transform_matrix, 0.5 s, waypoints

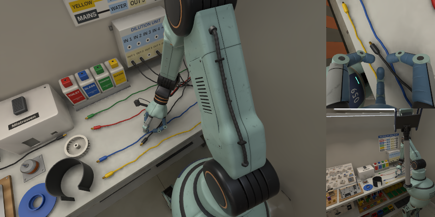R 311 72 36, -27 56 -78, 34 -71 -62, 27, tips 0 -22 133, 19 11 133, -19 11 133. Base. Head -32 58. Camera 28 174 695, 45 -28 -85, -53 -85 0
matrix: 0.904 0.336 -0.266 0.311 0.428 -0.707 0.562 0.072 0.001 -0.622 -0.783 0.036; gripper: 0.027; thumb: 0.000 -0.022 0.133; index: 0.019 0.011 0.133; middle: -0.019 0.011 0.133
base: 0.000 0.000 0.000
head: -0.557 1.011

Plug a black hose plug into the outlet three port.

matrix: 0.924 0.249 -0.289 0.305 0.336 -0.892 0.303 0.082 -0.183 -0.377 -0.908 0.035; gripper: 0.040; thumb: 0.000 -0.028 0.133; index: 0.024 0.014 0.133; middle: -0.024 0.014 0.133
